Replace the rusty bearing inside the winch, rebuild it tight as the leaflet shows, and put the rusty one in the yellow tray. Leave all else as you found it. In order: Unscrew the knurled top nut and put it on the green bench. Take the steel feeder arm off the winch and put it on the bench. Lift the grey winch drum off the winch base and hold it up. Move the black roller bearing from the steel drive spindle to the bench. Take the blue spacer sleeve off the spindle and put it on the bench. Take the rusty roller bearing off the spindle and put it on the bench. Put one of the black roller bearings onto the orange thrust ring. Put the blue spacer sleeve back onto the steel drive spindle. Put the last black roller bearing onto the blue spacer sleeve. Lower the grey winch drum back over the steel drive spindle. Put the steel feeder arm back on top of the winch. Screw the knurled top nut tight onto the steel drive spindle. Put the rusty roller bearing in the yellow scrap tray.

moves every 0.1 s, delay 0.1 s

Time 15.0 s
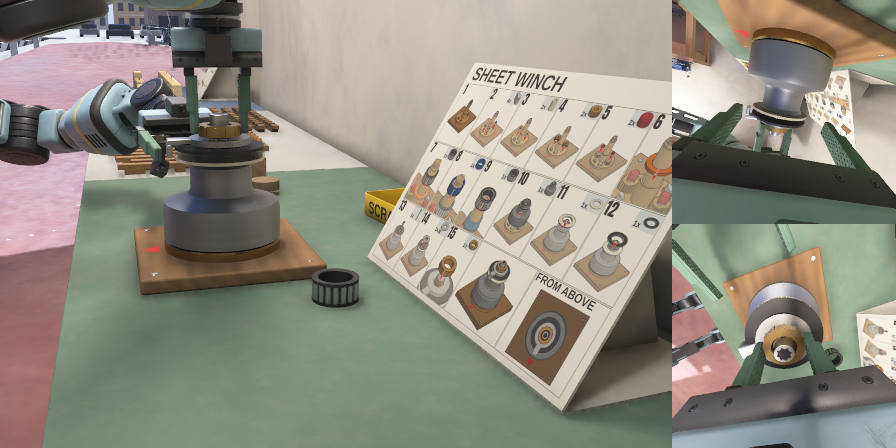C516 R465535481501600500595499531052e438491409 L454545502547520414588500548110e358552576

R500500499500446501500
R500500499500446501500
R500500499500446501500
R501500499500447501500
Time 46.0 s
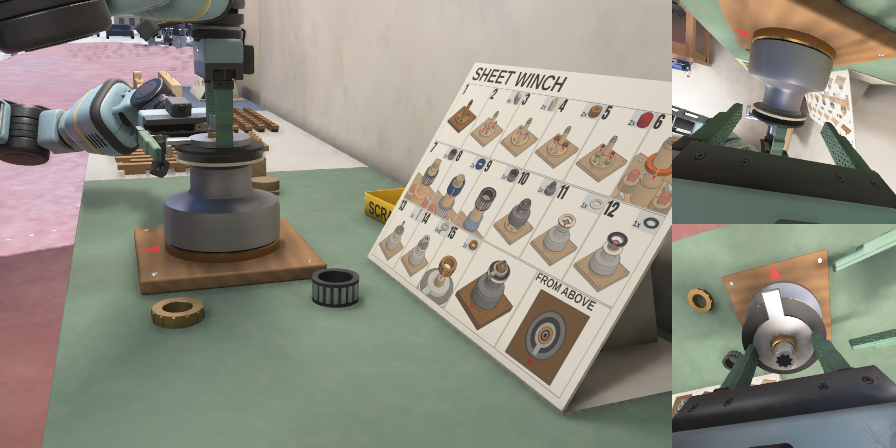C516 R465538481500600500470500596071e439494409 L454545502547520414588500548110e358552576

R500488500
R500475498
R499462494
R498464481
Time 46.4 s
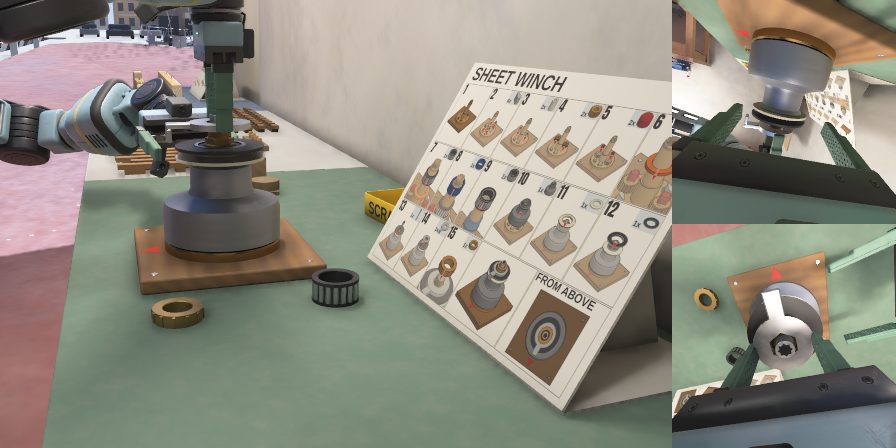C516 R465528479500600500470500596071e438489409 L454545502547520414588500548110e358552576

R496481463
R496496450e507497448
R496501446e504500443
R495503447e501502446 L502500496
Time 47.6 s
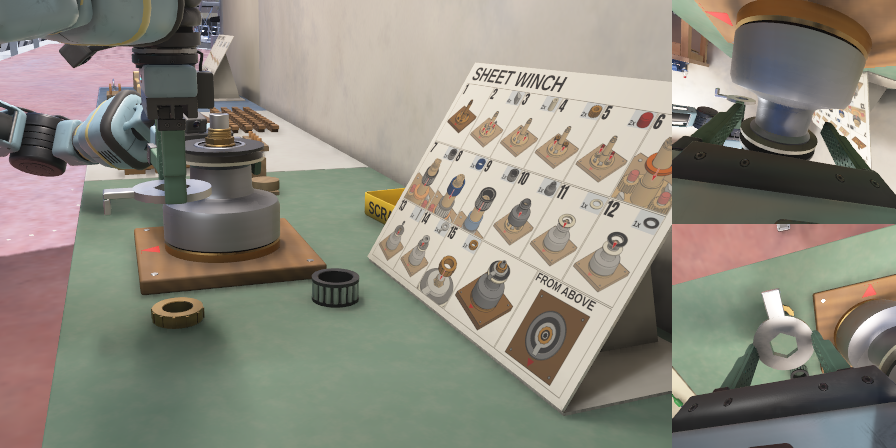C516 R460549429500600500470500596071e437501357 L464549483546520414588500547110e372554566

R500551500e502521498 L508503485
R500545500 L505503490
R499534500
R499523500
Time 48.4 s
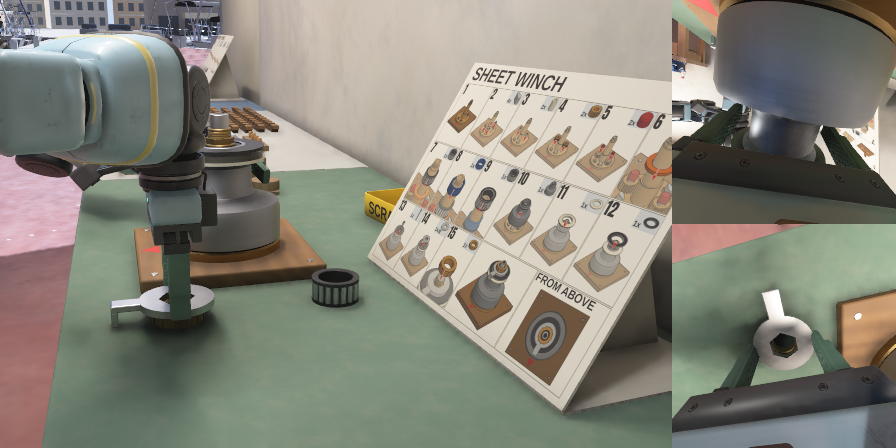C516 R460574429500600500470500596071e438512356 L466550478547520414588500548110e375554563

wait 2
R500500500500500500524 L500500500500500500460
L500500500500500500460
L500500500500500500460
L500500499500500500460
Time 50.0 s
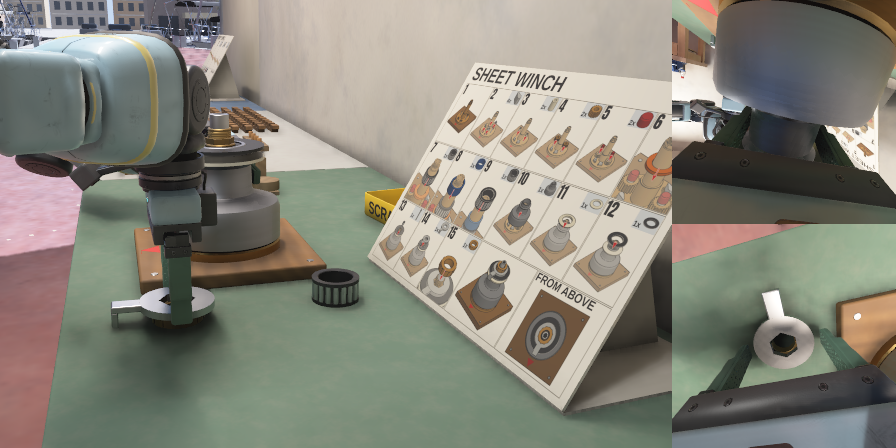C516 R460574429500600500470500596095e438512356 L466550478547520414588500548081e375554563

R500477500 L500490499
R499469499 L499487500500500500500
R499465499 L499488500
R499467500e499483501 L499491501499500499500
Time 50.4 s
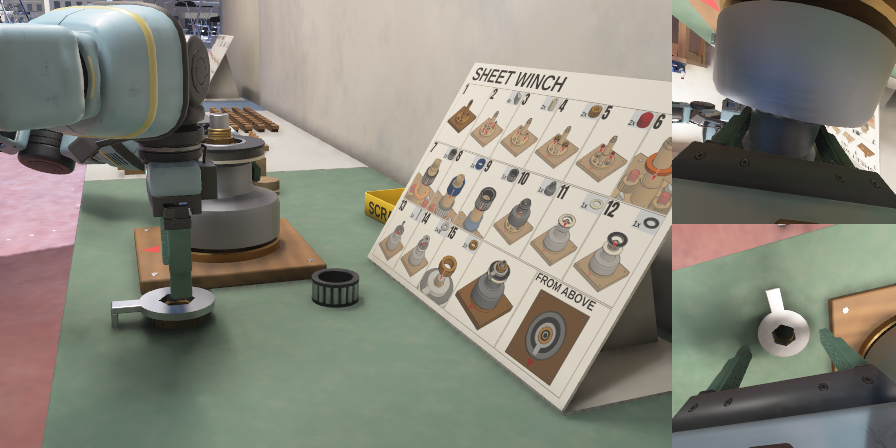C516 R461565429500600500470500596095e438508356 L466549478546522414588501548081e376552564

R500474500
R500484500
R499493500
L500496500499500499500
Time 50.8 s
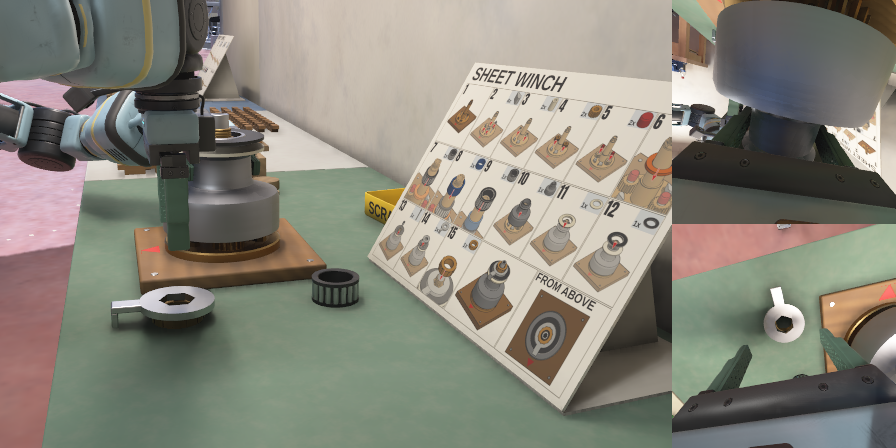C516 R461553429500600500470500596095e437503356 L466547478546522414588500548081e376551564

hold
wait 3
L499496500
L498495499
hold
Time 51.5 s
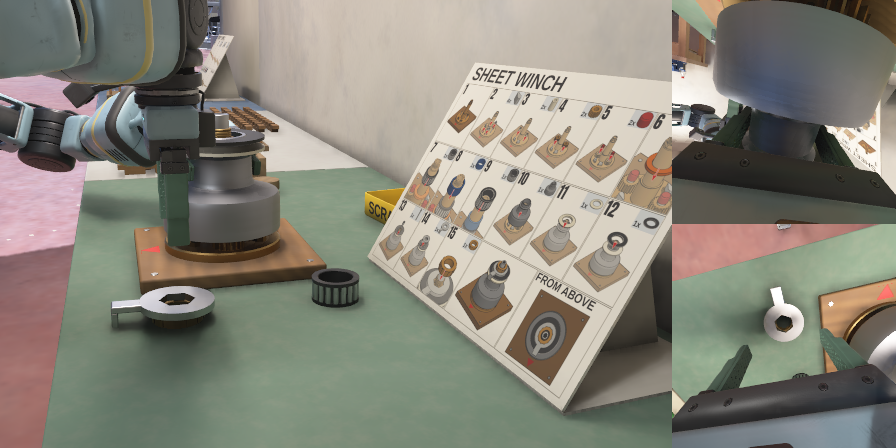C516 R461553429500600500470500596095e437503356 L466547478546521414588500547081e376552564

L499497500
hold
hold
R499500499500500500481 L499491500
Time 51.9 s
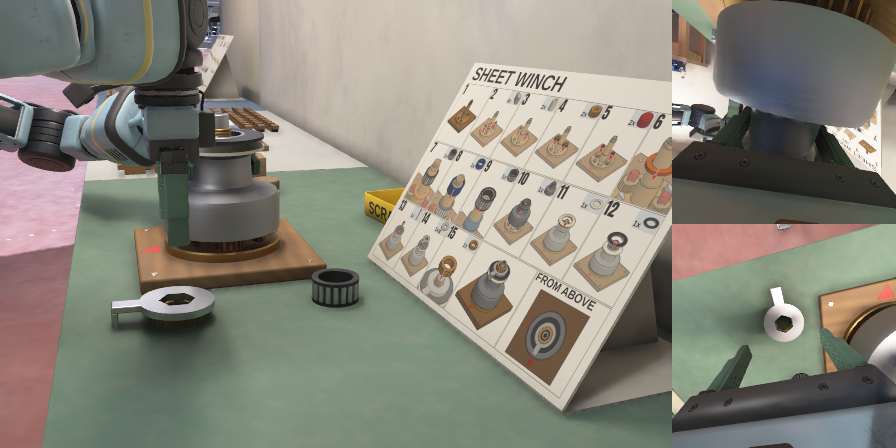C516 R461553429500600500470500596095e437503356 L466547478546521414588500548081e376552564

R499499500 L499483500
R498495503501499498500 L499471500
R497491507503497495500 L499461500
R495484514505495492500 L499452500
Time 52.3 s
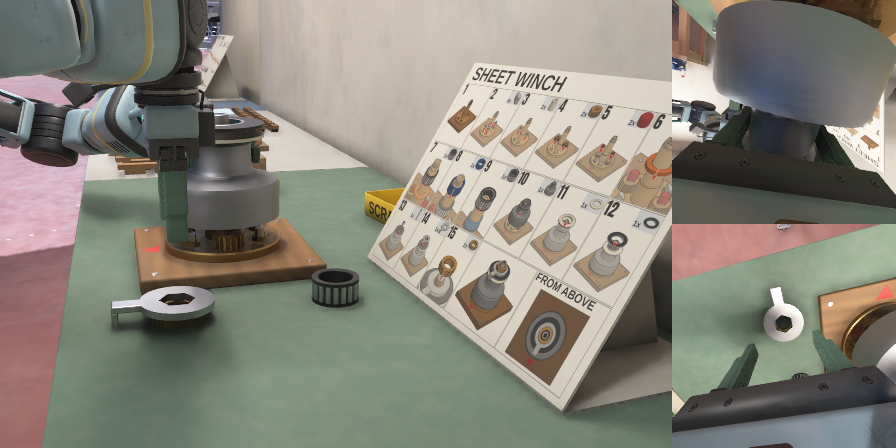C516 R460552430502600501469500595076e437502356 L466539478546521414588500547081e378546565

R493477519506493489500 L499449501
R492475523507492487500 L499447502e511472504
R492475525508492486500e499488503 L498448505e509471505
R494478526508492486500e499488505 L495452515499500499500e501476508
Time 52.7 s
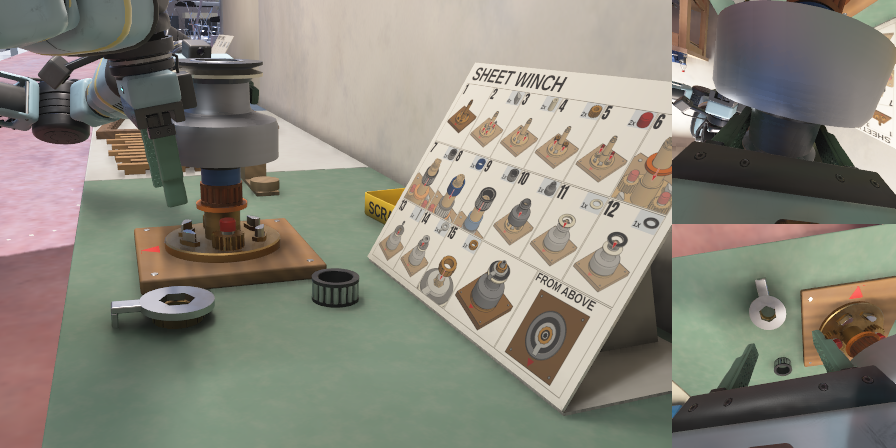C516 R458543439518598512459497591076e437498357 L466518479546522414588500547081e382535567

R496481529508492486500e501491508 L491458528e492482512
R497486532508492487500 L487473542e482492518
R499488534508491487500 L485487550e475501521
R502492535508491487500 L484496552e472504521
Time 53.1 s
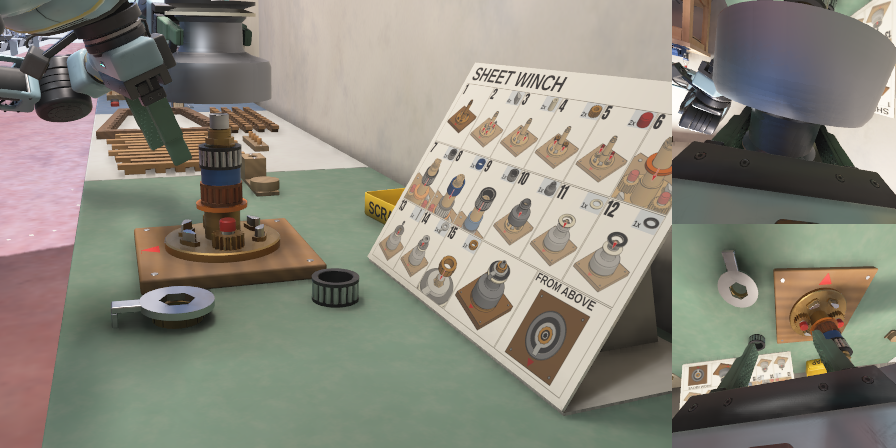C516 R456535452536590526447496585076e438495362 L461504493546521414588500547081e376530574

R503495536509492486500 L484497552e472504519
R503497536508492487500 L484497552e472503517
R503497534508492487500 L484498553e473502515
R502497525506495490500 L484498553e475501513
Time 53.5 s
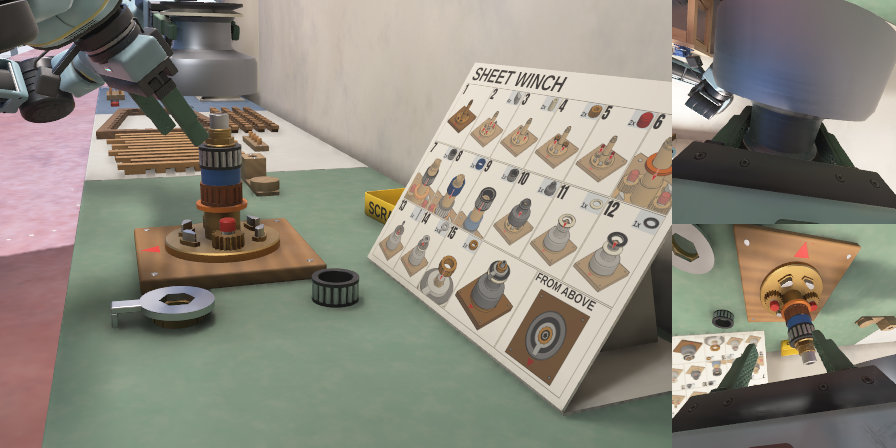C516 R458533468548577542436499577076e440496370 L454504516546521414588500547081e364531581

R501499515504497494500 L484499553e477501511
R501499507 L484498552e478498510
R500499502 L484498552
L485498547
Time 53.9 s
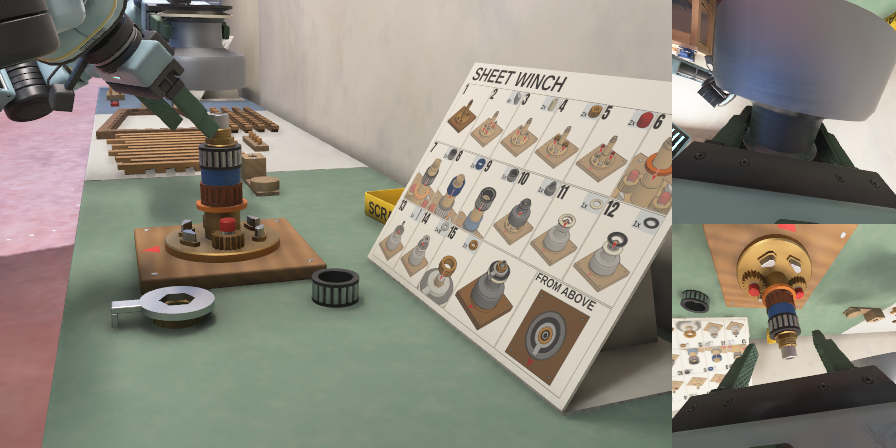C516 R459532474552571547433500574076e441497372 L448504536546521414588500547081e356531585

L487498539
L491498527
L495498516
L498498506
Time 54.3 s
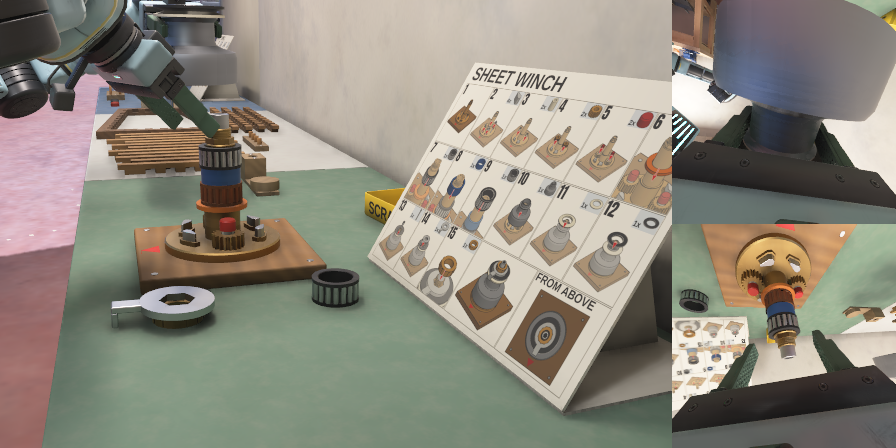C516 R459532475552571547433500574076e441497373 L443504554546521414588500547081e351530587

hold
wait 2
L499497500
hold
R499500498
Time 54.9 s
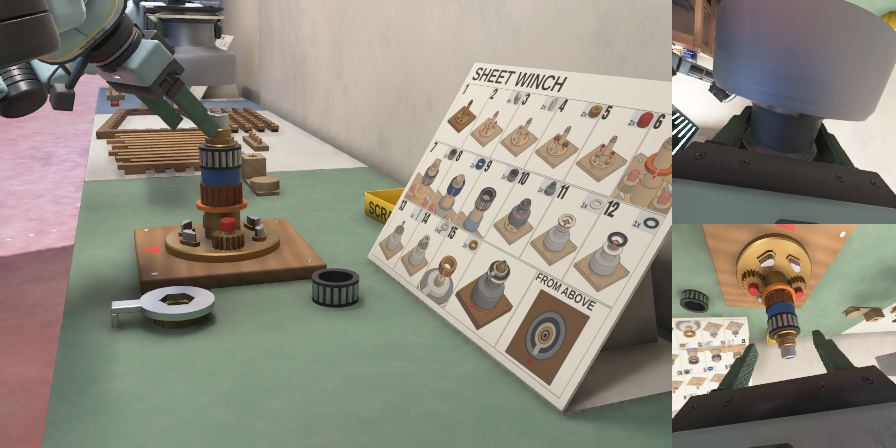C516 R459532474552571547433500574076e441497373 L443504555546521414588500547081e351530587

hold
hold
R500499500
R500500500
R503505503
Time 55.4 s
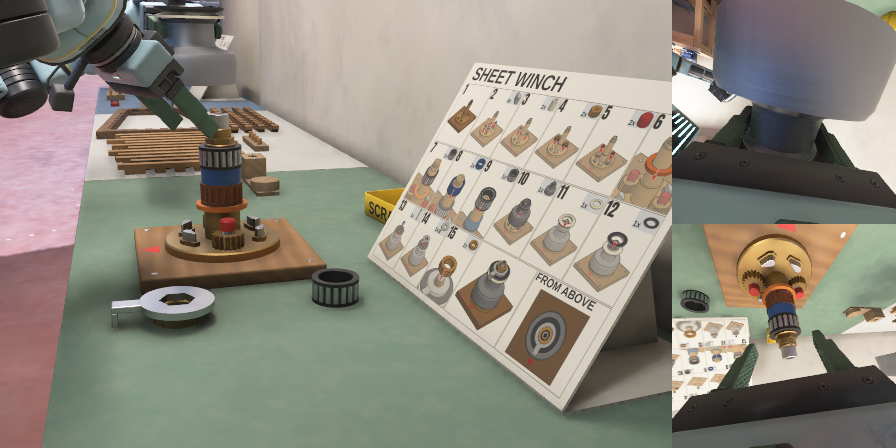C516 R459532474552571547433500574076e441497372 L443504555546521414588500547081e351530587

R508511507
R513518512
R516522515
R513519512
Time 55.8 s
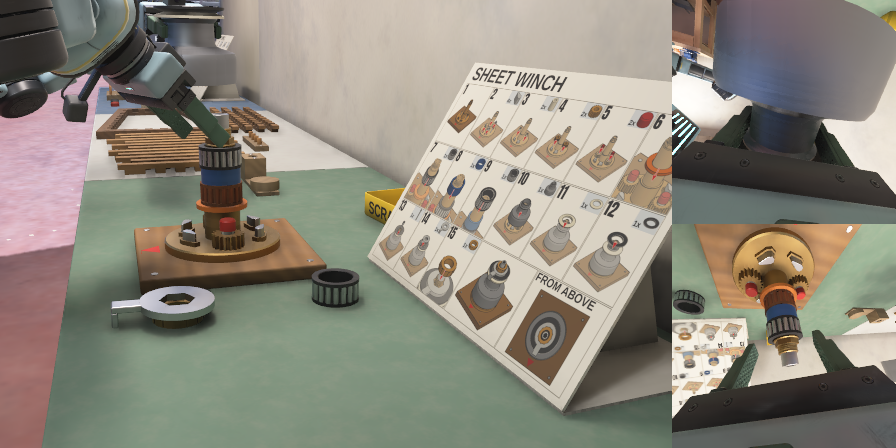C516 R463538478552571547433500574076e443502377 L443504555546521414588500547081e351530587

R508511508
R503504503
R500501500
hold
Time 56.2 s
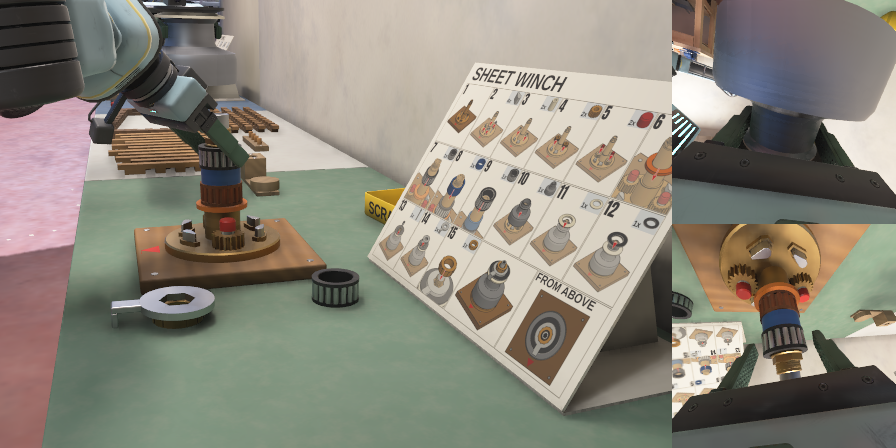C516 R467543481552571547433500574076e443504379 L443504555546521414588500547081e351530587

hold
R499499499500500500460
R499499499500500500460
R499499500500500499460
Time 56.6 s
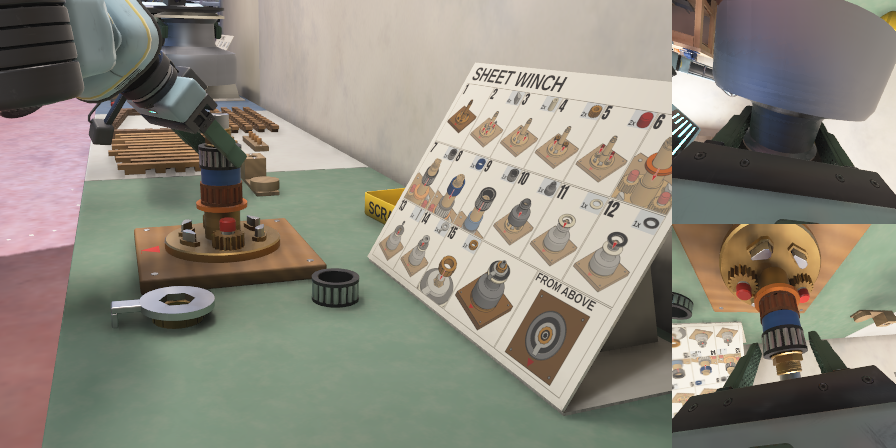C516 R467543481552571547433500574059e443504379 L443504555546521414588500547081e351530587

R500500499500500499460
R500498499500500500490
R500492499500500500490
R500481499500500500490
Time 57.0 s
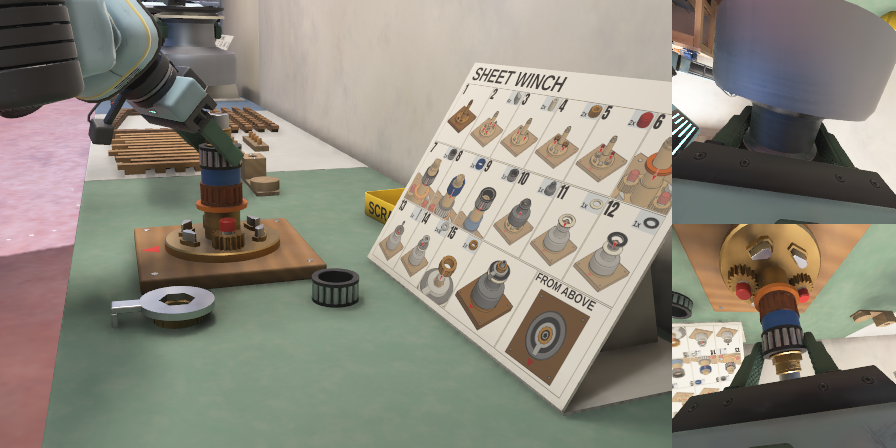C516 R467543481552571547433500574055e443504379 L443504555546521414588500547081e351530587

R500466499
R500455497
R504455488
R509464476500502500500e493483481
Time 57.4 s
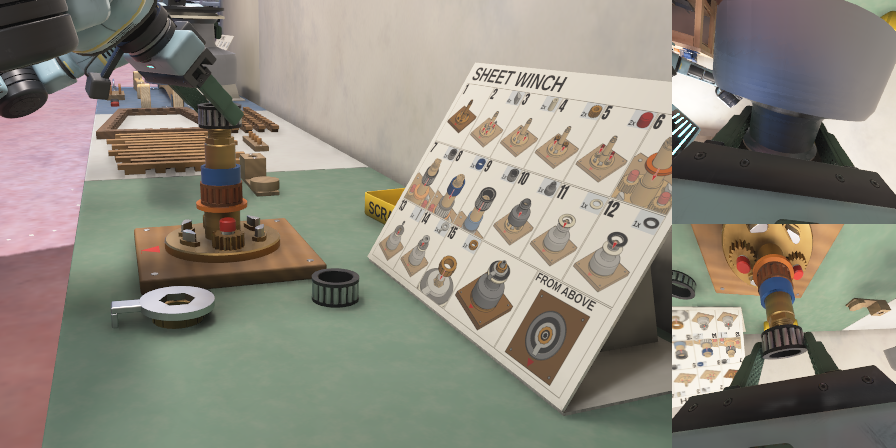C516 R467525479552571547433500574055e441495377 L442504555546521414588500547081e351530587

R515481463501503500500e492493468
R518499454501504500500e491504459
R519512450500504500500
R518518452500504500500
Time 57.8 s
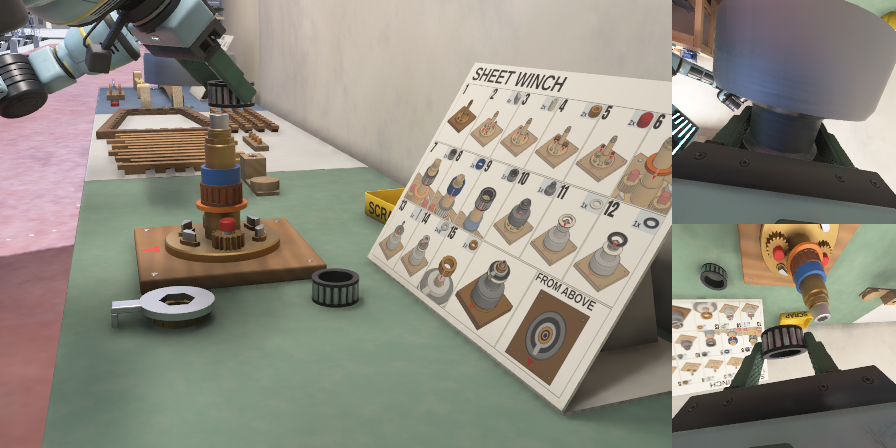C516 R475523461555571545437500578055e438496361 L443504555546521414588500547081e351530587

R518521453500505500500
R518521453500505499500
R518521453499504499500
R518522454500504500500
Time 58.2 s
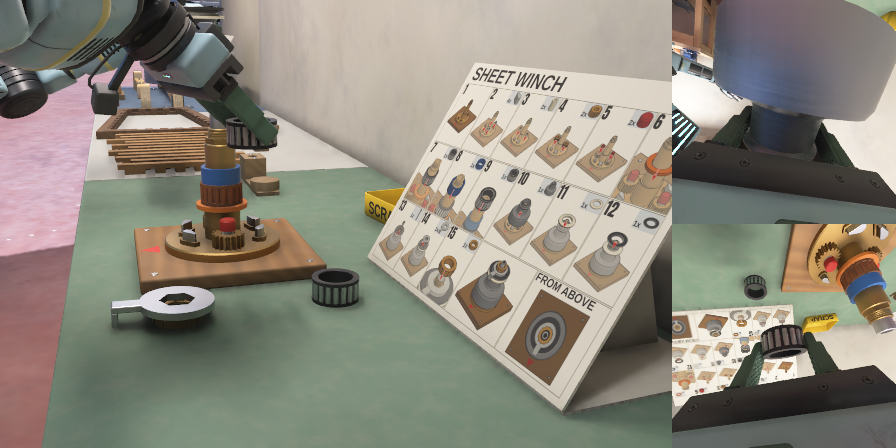C516 R483532440558571541442500582055e431504344 L443504555546521414588500547081e351530587

R517527458500505500500e482513472
R514534463500505500500e484512478
R509541474500505500500
R505549483500505500500
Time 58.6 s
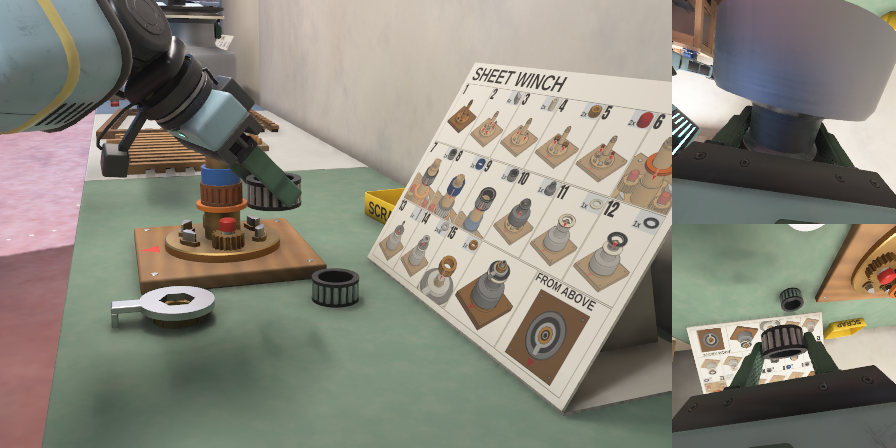C516 R489547425561571536448500586055e425510335 L442504555546521414588500547081e351530587

R502552492500505500500
R501550497500504500500
R499542499500503500500
R499530499
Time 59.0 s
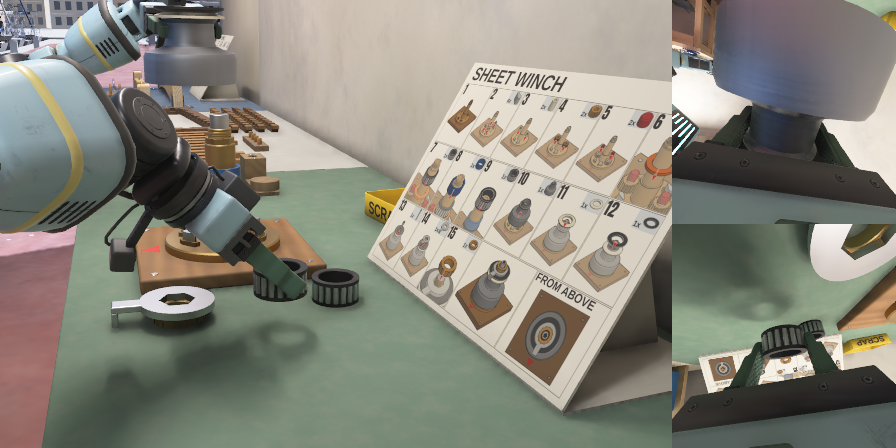C516 R490567423562571533453500588055e425517335 L443504555546521414588500547081e351530587

R499520500
R499513500
R499506500
hold
